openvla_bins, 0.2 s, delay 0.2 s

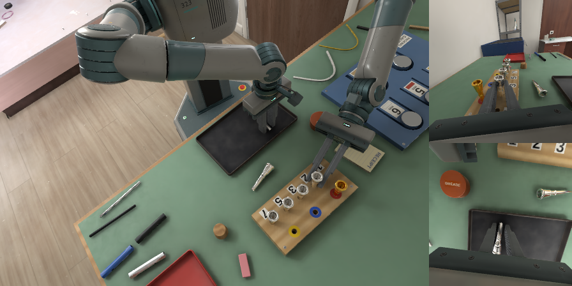R 160 -54 835, 16 48 86, -79 59 -18, 24. L 251 92 678, -52 85 -7, -80 -45 39, 20. Camera 735, -17 -48 -86

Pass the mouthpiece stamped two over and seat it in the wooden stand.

128 128 128 127 129 127 1 127 128 129 128 128 128 70
